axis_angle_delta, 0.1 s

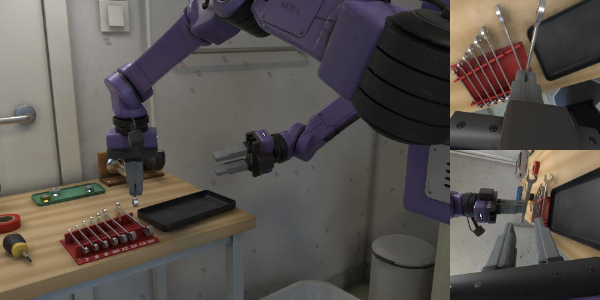R 633 82 118, 28 95 -15, 29 -23 -93, 28. L 657 274 93, 7 -4 -100, -49 -87 0, 3. Camera -160 621 391, 79 -56 -25, -57 -82 -1

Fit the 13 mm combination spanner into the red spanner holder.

right position: -0.1 0.4 -0.5; rotation: 0.12 0.98 -0.12 11.6
left position: -0.1 1.1 -0.9; rotation: 0.00 0.00 1.00 11.5; gripper: 0.0
